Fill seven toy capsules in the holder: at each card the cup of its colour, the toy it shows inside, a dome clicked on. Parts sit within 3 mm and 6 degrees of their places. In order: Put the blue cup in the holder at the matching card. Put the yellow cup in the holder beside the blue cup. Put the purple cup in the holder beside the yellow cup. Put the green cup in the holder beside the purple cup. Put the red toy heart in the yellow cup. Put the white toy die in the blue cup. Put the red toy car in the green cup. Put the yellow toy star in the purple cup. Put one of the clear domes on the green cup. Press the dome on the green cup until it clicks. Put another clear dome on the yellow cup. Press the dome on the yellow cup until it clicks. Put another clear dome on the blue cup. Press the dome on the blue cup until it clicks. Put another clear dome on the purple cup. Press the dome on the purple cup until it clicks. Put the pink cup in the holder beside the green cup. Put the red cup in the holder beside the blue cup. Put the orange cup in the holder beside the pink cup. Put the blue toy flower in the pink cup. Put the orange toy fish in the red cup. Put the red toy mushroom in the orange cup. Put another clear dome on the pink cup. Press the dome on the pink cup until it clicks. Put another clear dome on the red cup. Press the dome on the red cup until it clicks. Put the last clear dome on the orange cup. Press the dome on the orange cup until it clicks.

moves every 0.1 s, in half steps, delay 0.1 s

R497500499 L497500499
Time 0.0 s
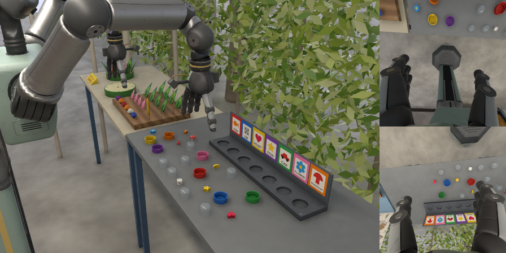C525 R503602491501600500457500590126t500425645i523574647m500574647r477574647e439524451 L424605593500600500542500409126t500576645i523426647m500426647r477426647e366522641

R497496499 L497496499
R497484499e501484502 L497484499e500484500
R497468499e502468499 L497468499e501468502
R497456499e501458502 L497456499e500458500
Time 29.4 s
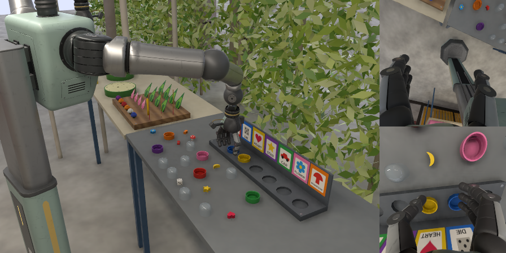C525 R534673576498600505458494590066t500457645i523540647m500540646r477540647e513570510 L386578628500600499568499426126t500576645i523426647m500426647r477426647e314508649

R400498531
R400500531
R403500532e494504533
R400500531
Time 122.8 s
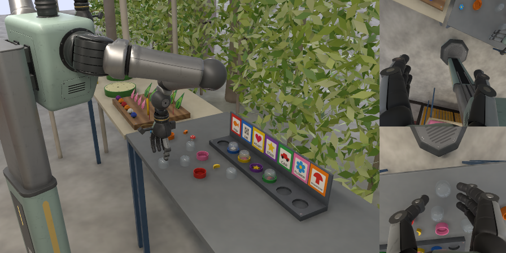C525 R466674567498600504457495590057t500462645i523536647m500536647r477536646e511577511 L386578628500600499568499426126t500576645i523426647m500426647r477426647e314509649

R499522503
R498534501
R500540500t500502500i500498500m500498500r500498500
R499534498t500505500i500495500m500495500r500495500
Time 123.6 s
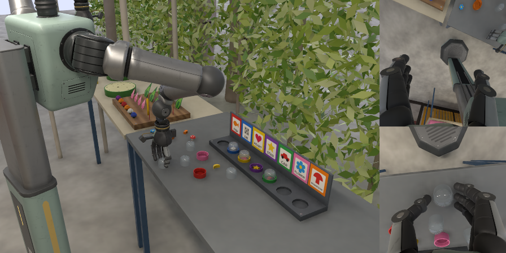C525 R467684567498600504457495590043t500469645i523529647m500529647r477529647e510583512 L386578628500600499568499426126t500576645i523426647m500426647r477426647e314509648

Rt500502499i500501500m500498499r500502500
R499502498499498498500t500504498i500503499m500496498r500503499
hold
R499500498500500500500t500508498i500497499m500491498r500497499
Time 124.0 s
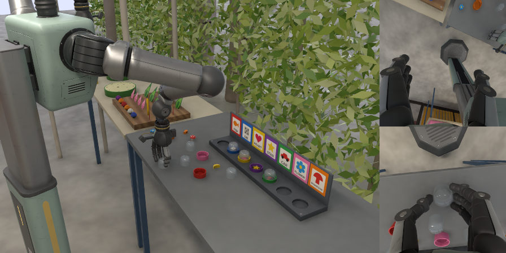C525 R467684567498600504456495590039t500472645i523523647m500528647r477524646e510583512 L386578628500600499568499426126t500576645i523426647m500426647r477426647e314509649

R499498498
R500482500
R503464501
R518440498m500490498
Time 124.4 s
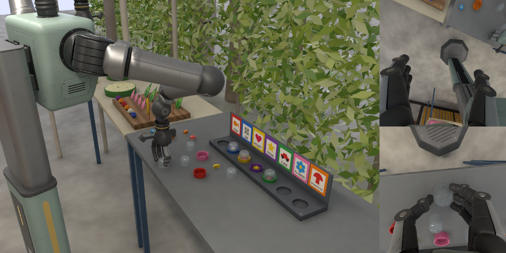C525 R467682567498600504456495590038t500473645i523521646m500528647r477522646e510582512 L386578628500600499568499426126t500576645i523426647m500426647r477426647e314509649

R537426494e518444473
R566432487
R587452482
R600472480
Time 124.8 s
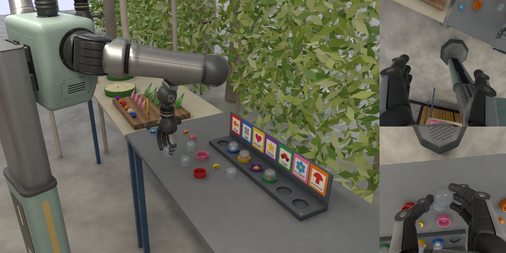C525 R475668566498600504456495590038t500473645i523520646m500529647r477521645e513572506 L386578629500600499568499426126t500576645i523426647m500426647r477426647e314508649

R603486481
R604494482
R606498481
R605502480e500484471
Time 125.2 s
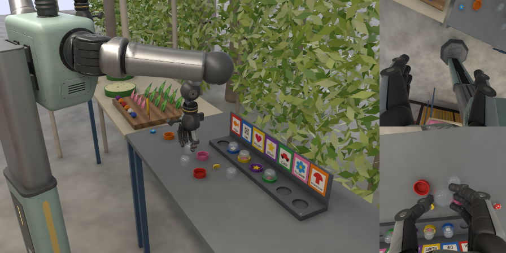C525 R497664562498600504456495590038t500473645i523520646m500529647r477521645e514567493 L386578628500600499568499426126t500576645i523426647m500426647r477426647e314509649

R604502478
R605500480
R605500480
R603502481
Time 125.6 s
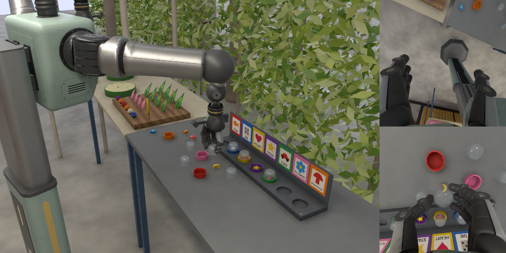C525 R521664558498600504456495590038t500473645i523520646m500529647r477521645e514565488 L386578628500600499568499426126t500576645i523426647m500426647r477426647e314509649

R603504481
R605508480
R601514482502500499500e500500536
R590524483
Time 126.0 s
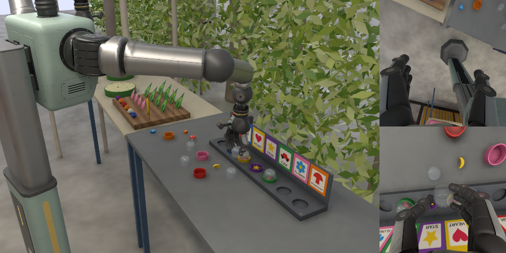C525 R544665554497600504456495590038t500473645i523520646m500529647r477521645e514565491 L386578628500600499568499426126t500576645i523426647m500426647r477426647e314509649

R575530485
R544532490
R520526494
R505514497
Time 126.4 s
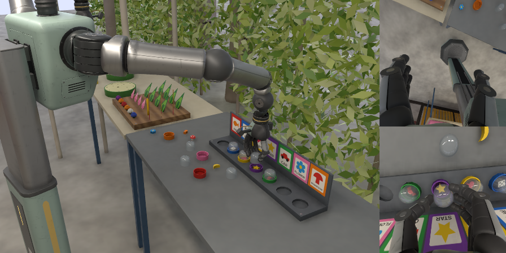C525 R561670551497600505456494590038t500473645i523520646m500529647r477521645e514568501 L387578628500600499568499426126t500576645i523426647m500426647r477426647e314508649

hold
R497500499
hold
hold
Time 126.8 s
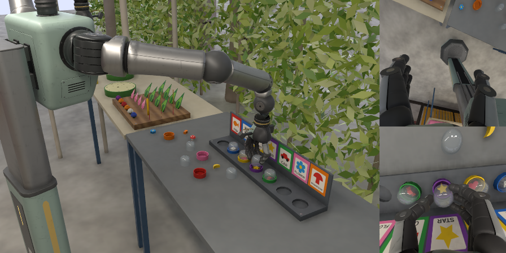C525 R561672551498600505456494590038t500473645i523520646m500529647r477521645e514569502 L386578628500600499568499426126t500576645i523426647m500426647r477426647e314508649

hold
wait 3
R496504498499500503500 Le501504494
R495510496
R496512498
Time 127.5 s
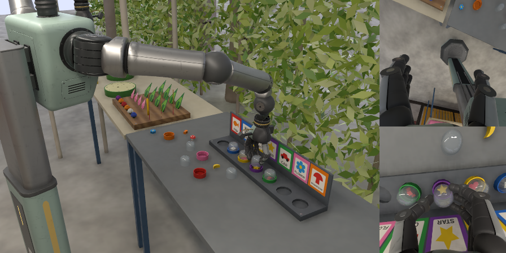C525 R561673551497600505456494590038t500473645i523520646m500529647r477521645e514570502 L386579628500600499568499426126t500576645i523426647m500426647r477426647e314508648

R497512499
R497510499
hold
hold
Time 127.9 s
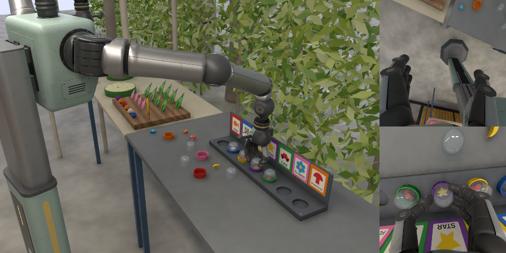C525 R561675551496600505456494590038t500473645i523520646m500529647r477521645e514571503 L386578628500600499568499426126t500576645i523426647m500426647r477426647e314509648

hold
R499500498500502500500t500503499m500495499
R499500498500504500500t500499500m500499500
Ri500501500m500501500r500501500
hold
